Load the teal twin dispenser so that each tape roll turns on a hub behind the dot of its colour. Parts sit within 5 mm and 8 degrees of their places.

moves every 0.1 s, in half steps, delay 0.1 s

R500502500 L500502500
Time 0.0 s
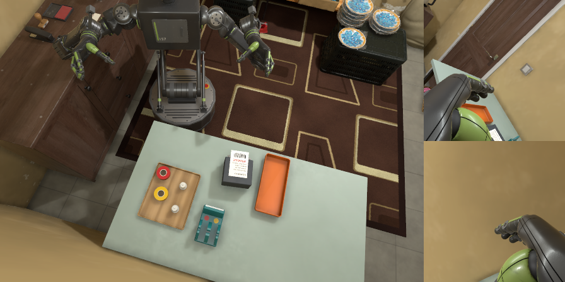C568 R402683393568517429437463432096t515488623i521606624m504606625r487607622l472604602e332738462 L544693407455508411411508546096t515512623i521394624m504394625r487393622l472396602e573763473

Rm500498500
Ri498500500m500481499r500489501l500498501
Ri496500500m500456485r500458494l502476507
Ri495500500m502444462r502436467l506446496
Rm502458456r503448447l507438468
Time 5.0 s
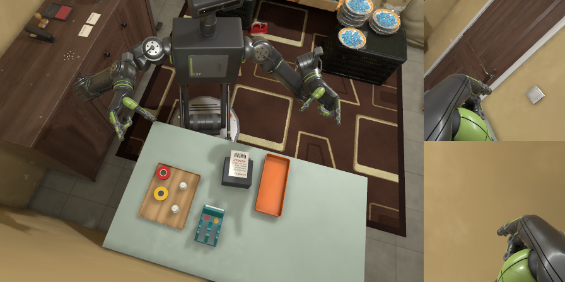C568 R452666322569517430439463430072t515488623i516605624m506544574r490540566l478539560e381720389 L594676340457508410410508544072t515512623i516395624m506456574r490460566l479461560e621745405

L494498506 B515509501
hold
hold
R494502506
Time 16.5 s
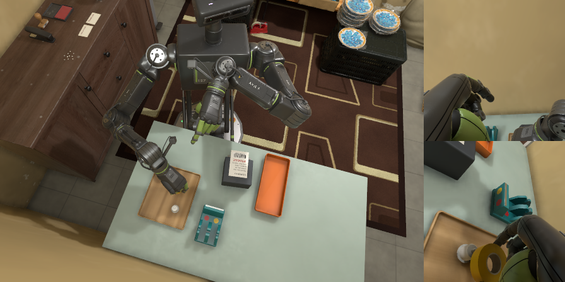C568 R472750301491599487583500444035t515511624i515577625m507545562r490542556l478542550e406736366 L488682331451576457488543589048t515497624i515410625m506456574r490459566l479461560e576689353

R520506511500498500500
R523508514
R523514514
R520518511
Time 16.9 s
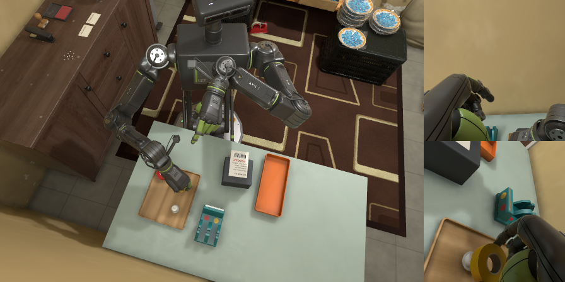C568 R476752303492599487583500445035t515511624i515577625m507545562r490542556l478542550e408738365 L488682331451576457488543589048t515497624i515410625m506456574r490459566l479461560e576689353

R513520507 L500504503499500499500e503488503
R506522506 L499510501497500497500e507484504
R503524503499500501500 L497526497493500493500e508484506
R501522501 L494544494489502489500e506496503
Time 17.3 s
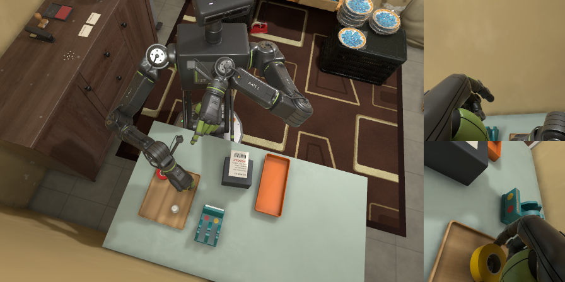C568 R477757304491599487583500445035t515511624i515577625m507545562r490542556l478542550e408740367 L488685330453576455490546588048t515497624i515410625m506456574r490459566l479461560e578687354

R500516500504500499500 L492564489484502482500e499506499
R499512499508500494500 L489582486482502476500
R499506496513500490500 L486590483479502473500
R497500494520500486500 L484592484476502473500
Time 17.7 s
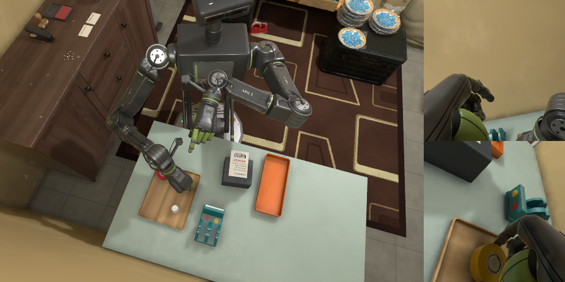C568 R477759304495600493583500445035t515511624i515577625m507545562r490542556l478542550e409741367 L486701327465576446500558581048t515497624i515410625m506456574r490459566l479461560e576691353

R496498493525500483500t500522497r500501500 L486592486476502473500e480522491
R493498493528500480500 L487594484479502473500e477528491
R494496492530500479500 L487594482479502473500
R494496492531500480500 L486594483479502473500
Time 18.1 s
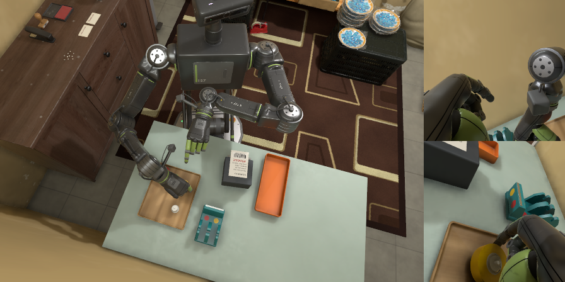C568 R476759302509599514583500445035t514511624i515578625m507545562r490543556l478542550e411740365 L483721322479572433514569571048t515497624i515410625m506456574r490459566l479461560e570698351

R494498492531500480500 L487594484477502472500
R496498493530500479500 L487592484477502474500e465528496
R496498493527500482500 L489584486480502477500e466522497
R497500494523500486500 L492572489483502480500e469520497
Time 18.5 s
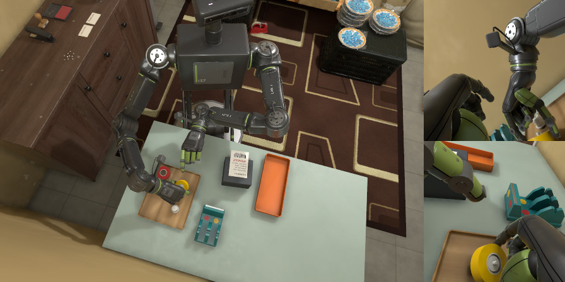C568 R475758301523591535584500445035t514512624i515578625m507545562r490543556l478542550e416739361 L480740318491563423529576558048t515497624i515410625m506456574r490459566l479461560e562705350

R497500497516500490500e513494490 L496552493487502484500e480522500
R500500500510500493500 L499532496493502490500e493522501
L500516500
hold
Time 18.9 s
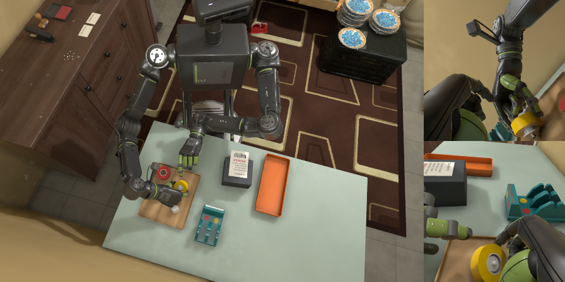C568 R475757301528586543584500445035t514512624i515578625m507545562r490543556l478542550e418738360 L479747316495558419536577553048t515497624i515410625m506456574r490459566l479461560e560710350

hold
hold
L500504497t499495500i500507500
L500508492499500501500
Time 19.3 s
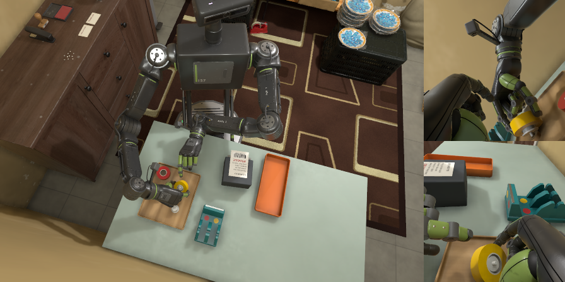C568 R475758301528586543584500445035t514512624i515578625m507545562r490543556l478542550e418738360 L479748316495559419536576553047t515496624i515411625m506456574r490459566l479461560e560710350

L499516484t500495500i500507500
L499522479497498503500t500496500i500506500
L497526475t500496500i500506500e501522501
Rt503522497 L499528473497500503500t500496500i500505500e508532503
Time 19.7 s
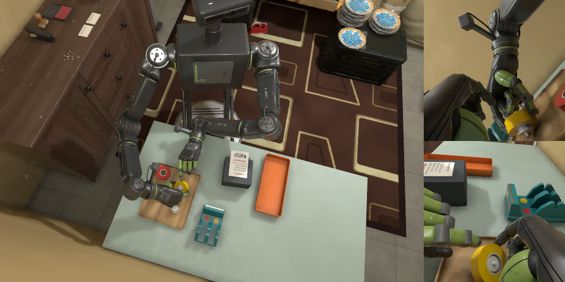C568 R475758301528586543584500445035t514512624i515578625m507545562r490543556l478542550e418738360 L479752311495558418535578553037t515490624i515420625m506456574r490459566l479461560e559714350

L500524475t500496500i500505500e506524503
L500520477t500496500i500505500e500516503
L500514483t500496500e499506501
L500510489t500496500i500504500
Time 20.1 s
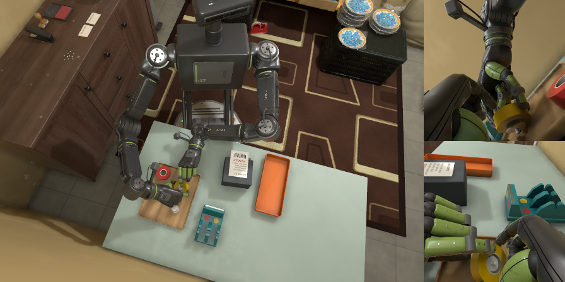C568 R475757301528586543584500445035t515511624i514577625m507545562r490543556l478542550e418738360 L478756306495557418534578552029t515485624i515426625m506457574r490459566l479461560e560719351

L500506494t500496500i500504500
L501504499t500496500i500504500
Lt500495500i500504500
Lt500495500i500504500
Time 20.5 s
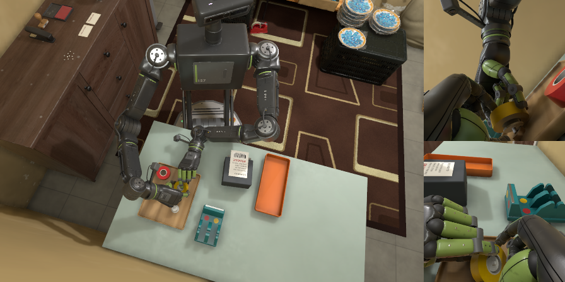C568 R475758301528586543584500445035t515511624i514577625m507545562r490543556l478542550e418738360 L478757305494557418534578552022t515481624i515430625m506457574r490459566l479461560e560719351

L501502501t500495500i500504500
Lt500495500i500504500
Lt500495500i500504500
Lt500495500i500504500
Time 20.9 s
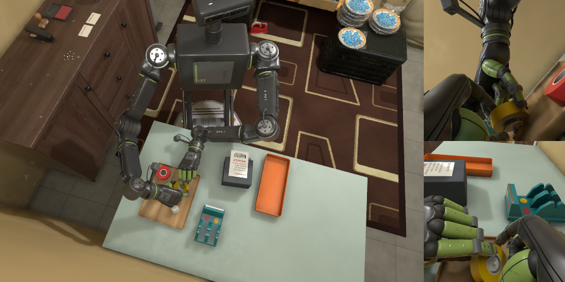C568 R475758301528586543584500445035t515511624i514577625m507545562r490543556l478542550e418738360 L478757305494557418534578552014t515475624i515434625m506457574r490459566l479461560e560719351

Lt500495500i500504500
Lt500495500i500504500
Lt500495500i500499500
Lt500495500i500499500
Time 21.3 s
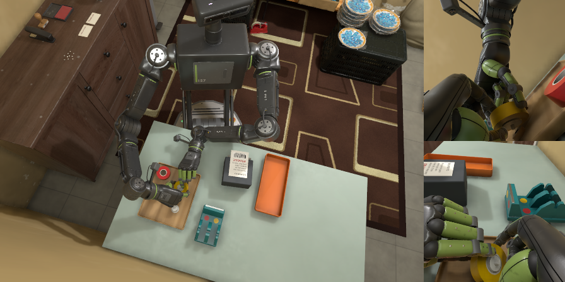C568 R475758301528586543584500445035t515511624i514577625m507545562r490543556l478542550e418738360 L478757305494557418534578552008t515470625i515436626m506457574r490459566l479461560e560719351

Lt501497499i501505499
Lt501492497i502513496m500500498r500500498l500500498
Lt502485494i503520493m500500497r500500497l500500497
Lt502480493i503522492m500500497
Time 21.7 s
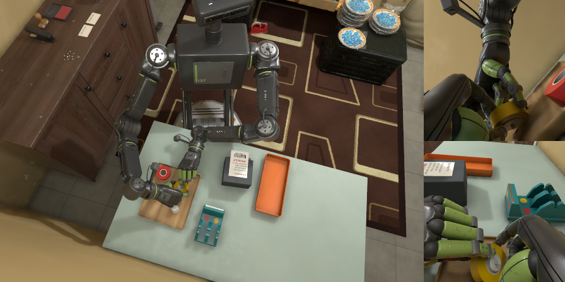C568 R475758301528586543584500445035t515511624i514577625m507545562r490543556l478542550e418738360 L478757305494557418534578552005t515468624i516439625m506456572r490460564l479461558e560719351

Li503519493m500500497r500500497l501500497
Rt500517498i502485498 Lm500500497r500500497
Rt500506500i501495500 Lt503480493m500500497l501499498
Rt500499500i500501500 Lm500500497r500500497l500500498
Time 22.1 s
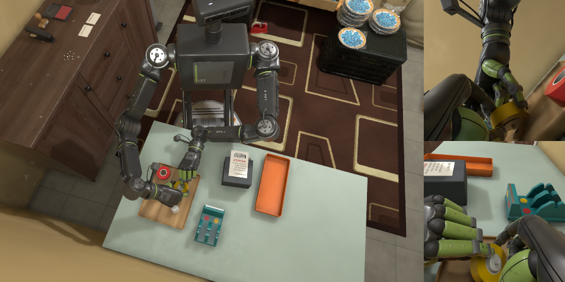C568 R475758301528586543584500445035t514511624i515578625m507545562r490543556l478542550e418738360 L478757305494557418534578552005t515468624i516439625m506456569r490460561l479461555e560719351

Rt501497500i500503500
Rt501495500i500505500 Li503519493m500500497r500499497l500500498
Rt501484500i500519500m500499505r500498504l500498504
Ri500517500m500499506r500499503l500499503
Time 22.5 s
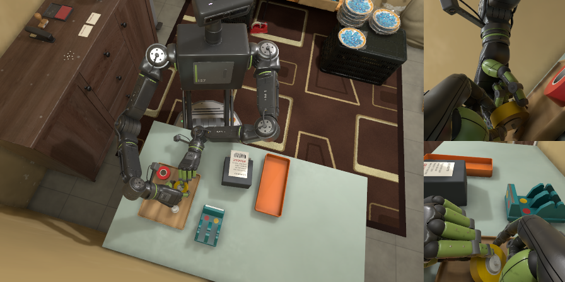C568 R475757301528586543584500445046t515504625i515586626m507544563r490542557l478542551e418738360 L478757305494557418534578552005t515468624i516439625m506456565r490459558l479460553e560719351

Rt500492500m500501507r500498507l501498506 Lm500499498r500499498l500499499
Rm500500506r500500504l501499502
R500498500t500502500m499500505r500500504l501498503
R499492496m499499504r500500502l501499503 Lm500500499r499499499l500499499
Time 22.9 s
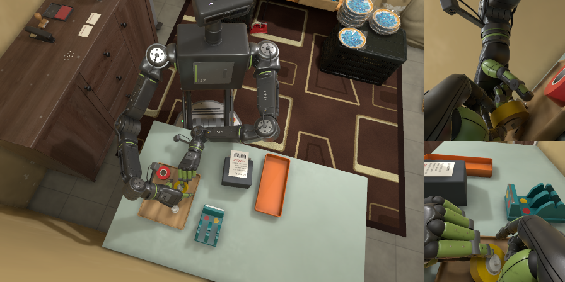C568 R475757300528586543584500445060t515496625i515598625m507544572r490541563l479539556e418738360 L478757305494557418534578552005t515468624i516439625m506455564r490458557l478459552e560719351

R493484490r500500502 L503496503
R487478490499502501500r500500502 L503490503
R483476497492502506500l500500501 L503480503499500499500
R479478507487502510500r500499501 L503470503
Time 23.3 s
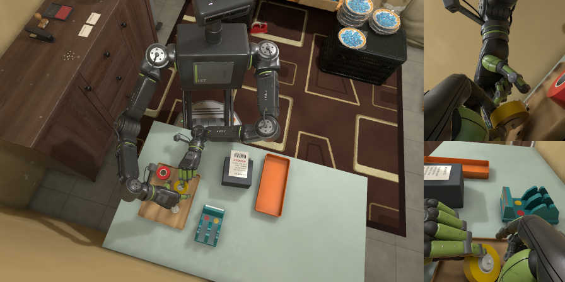C568 R472753298527587540583500444059t515496625i515598625m506544574r490541565l479539559e417735359 L478755305495557418535578552005t515468624i516439625m507455563r490458556l478459551e560718351

R476486518482502516500r500499501 L508462497500506494500
R476496530476504518500 L514460489500510489500e531444494
R477500540473504518500 L521460476497516483500
R476502544475504520500i501497501 L526464466497520480500
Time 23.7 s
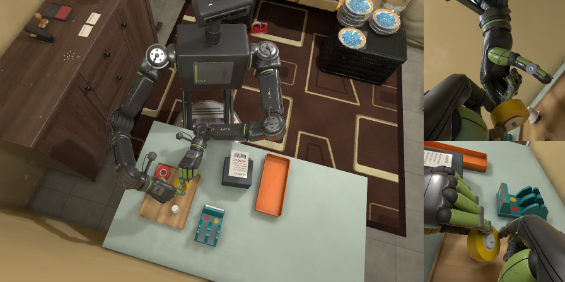C568 R466751303517596524581501442061t515496625i513601624m506544574r490540566l479539559e407737365 L480747303493557418545575548005t515468624i516440625m507455563r490458556l478459551e566709350

R477502545475502520500 L528466458497522477500
R479504544475502520500i503496501 L530472456497522475500e549434510
R477502542475504520500 L530476456497524475500e544436513
R476502541475504520500i501500500 L530480459497524475500e540446514
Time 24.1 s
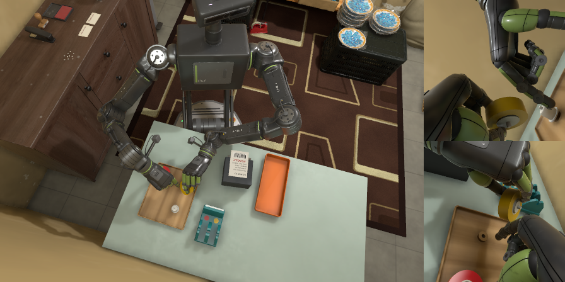C568 R460752311502600505579501439058t515496625i516596626m506544574r490540566l479539559e397737375 L486740293490557418565566538005t515468624i516440625m507455563r490458556l478459551e576697352

R480504537477502517500i499501500 L531484460497524475500e535454516
R483500531480502514500 L530484459497524475500e530456516
R489502523486502511500i499501500 L531486458500524475500e523462514
R493502516490502507500 L531488458500524475500e518470513
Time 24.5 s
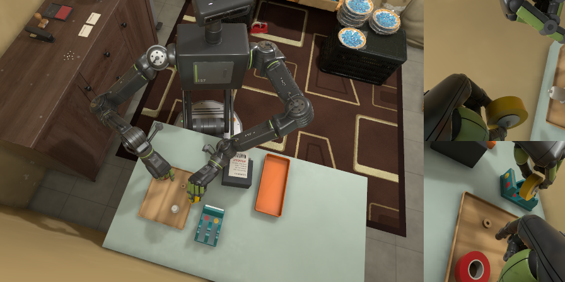C568 R456752317492599490578500437059t515496625i515597626m506544574r490540566l479539559e390736383 L492737284486558420582552524005t515468624i516440625m507455563r490458556l478459551e582689355

L530490459497524475500e513478510
L530490459497524475500
L530490459497524475500
L530492459499524473500
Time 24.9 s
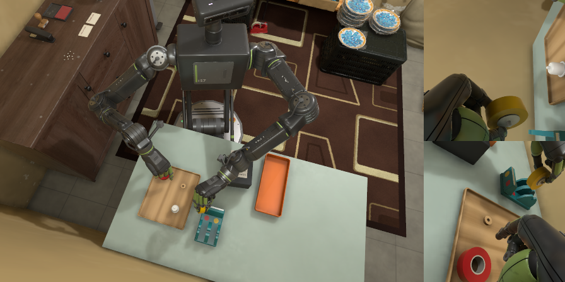C568 R455752318490599488578500437059t515496625i515598626m506544574r490540566l479539559e389736384 L498734274484559421593535507005t515468624i516440625m507455563r490458556l478459551e585687356

L530498462499524473500
L528498460499524476500
L530504459499524476500
L528506460499524476500
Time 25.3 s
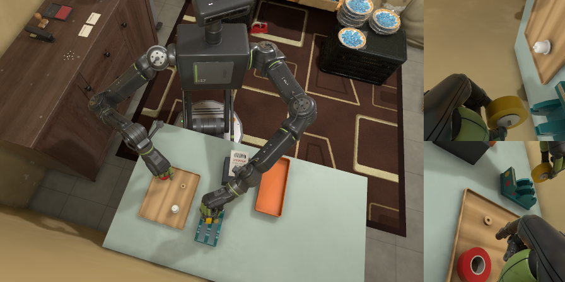C568 R455752318490599488578500437059t515496625i515598626m506544574r490540566l479539559e389736384 L504734265481562424598516489005t515468624i516440625m507455563r490458556l478459551e583692354

L527508465499522476500
L523510472499518479500
L517508480500512486500t503482494i502514495r500499500
L510504490500508492500t502489497i501508498
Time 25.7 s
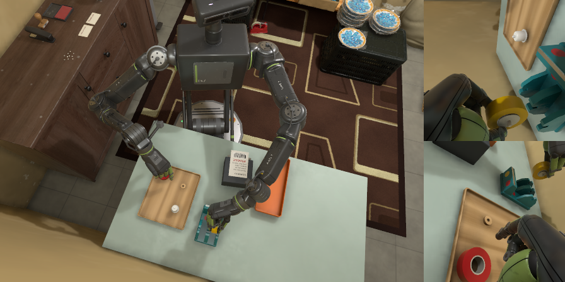C568 R455752318490599488578500437059t515496625i515598626m506544574r490540566l479539559e389735384 L508736258480564426597502476005t515468624i516440625m507455563r490457556l478459551e575697352

L506502497t502491497i501506498
hold
Lt501491498
Lt500492498i501508497
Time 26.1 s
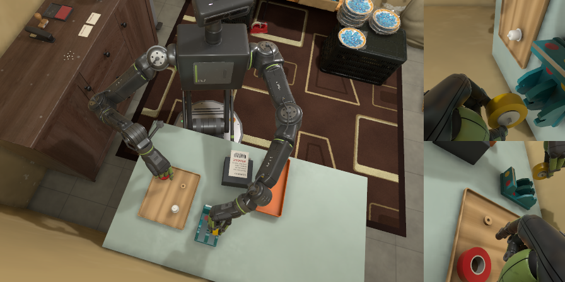C568 R455752318490599488578500437059t515496625i515598626m506544574r490540566l479539559e389735384 L509736258480564426597500474006t516468624i515438625m507455563r490457556l478459551e574697352

hold
L501502501497502500500
L503504500494502503500
L501506499490504507500
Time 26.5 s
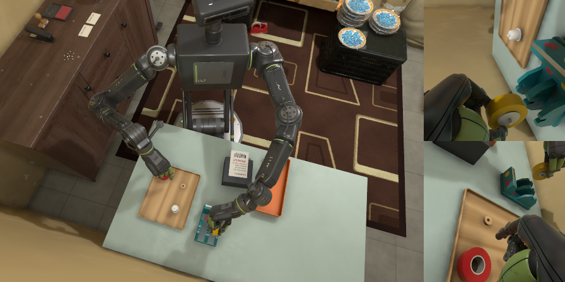C568 R455752318490599488578500437059t515496625i515598626m506544574r490540566l479539559e389735384 L509736257479563425596500473006t516468624i515439625m507455563r490457556l478459551e574698352

L500508494486508508500
L496512493483512508500
L497512492482512510500
L499512493483510511500
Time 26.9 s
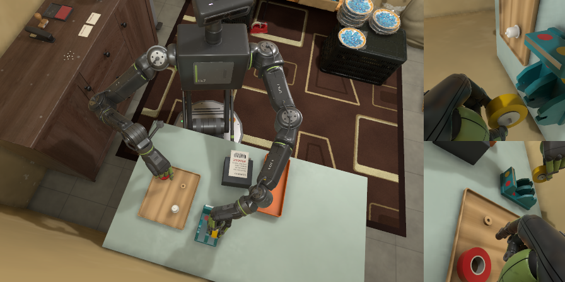C568 R455752318490599488578500437059t515496625i515598626m506544574r490540566l479539559e389735384 L507738255470552420594503466006t516468624i515439625m507455563r490457556l478459551e575706351

L500510494484508510500
L497508497489506506500
L499506499493504504500
hold
